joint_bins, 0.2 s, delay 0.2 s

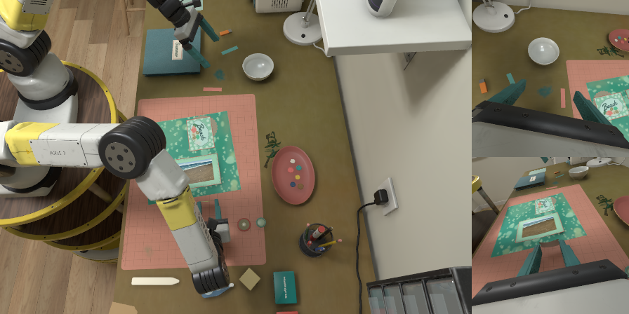R joints 2 71 -49 84 71 99 12, 571 -233 57, -9 81 -58, 99 11 0, 42. L joints -11 35 -45 125 98 36 51, 587 299 135, 52 -14 -84, -26 -97 0, 110. Camera 680 -512 1024, -2 41 -91, 100 -3 -3

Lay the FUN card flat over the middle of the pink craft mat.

123 126 133 136 129 126 126 94 128 128 128 128 128 128 128 255
